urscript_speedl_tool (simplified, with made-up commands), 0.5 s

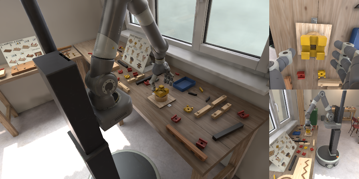R 112 624 896, 2 100 1, 85 -2 53, 101, tips 0 -64 176, 30 61 178, 0 61 178, -30 61 178. Base. Camera 754, -7 58 81, 99 11 0

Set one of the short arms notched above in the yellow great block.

speedl(in_tool([0.052, -0.007, -0.039, 0.01, -0.02, -0.23]), a=5)
rq_move(129)
set_thumb([0.000, 0.030, 0.000])
set_index([0.000, -0.027, 0.000])
set_middle([0.000, -0.025, 0.000])
set_ring([0.000, -0.025, 0.000])
set_base([0.000, 0.000, 0.000])
